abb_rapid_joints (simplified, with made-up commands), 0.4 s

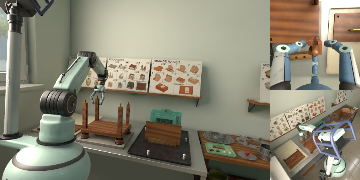R joints -9 45 62 1 84 -51, 552 94 231, -29 0 -96, 48 86 -15, 52, tips 0 -37 146, 32 18 146, -25 15 146. Torso joints 307. Base. Camera -630 -510 533, 96 24 -14, 25 -97 5
MoveAbsJ [-8.7,44.6,62.3,1.5,84.4,-51.4], v10, fine, tool0;
g_MoveTo 52.1;
Set_thumb [0.0,-36.5,146.4];
Set_index [31.8,18.5,146.4];
Set_middle [-24.8,14.7,146.2];
Set_torso [307.4];
Set_base [0.0,0.0,0.0];

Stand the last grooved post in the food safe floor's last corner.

g_MoveTo 51.6;
Set_thumb [0.0,-34.8,146.7];
Set_index [29.8,16.8,147.0];
Set_middle [-28.6,16.7,146.4];
Set_base [-0.1,0.0,0.0];
